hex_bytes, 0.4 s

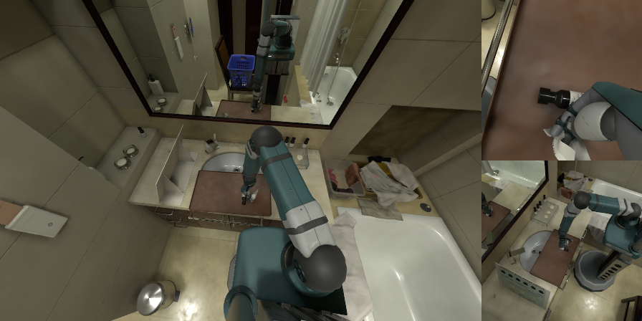R 69 947 379, 50 76 -40, -63 65 43, 0, tips 12 70 114, 20 49 122, 5 42 118. Base. Head 8 55. Camera 1755, 0 82 58, 100 0 0

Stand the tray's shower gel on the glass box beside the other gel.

7EE7EF82385A81C7F2FFF800800800800800800800800800800800800800800
